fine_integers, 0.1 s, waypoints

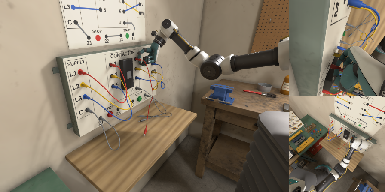R 654 -403 382, 75 61 -24, -12 -23 -97, 1, tips 16 35 106, 19 57 108, 6 45 63, -10 43 56, -22 42 50. Base. Camera 404 425 549, 23 -88 -41, -97 -24 -2
65427,-40348,38157,-17289,7095,-6968,85,1643,3488,10577,1870,5678,10790,623,4468,6277,-1016,4341,5564,-2185,4173,5046,0,0,0

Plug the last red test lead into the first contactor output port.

65444,-40380,38169,-17260,7239,-6953,250,1643,3288,10577,1870,5878,10790,622,4472,6342,-1030,4369,5548,-2112,4090,5103,-24,7,-1
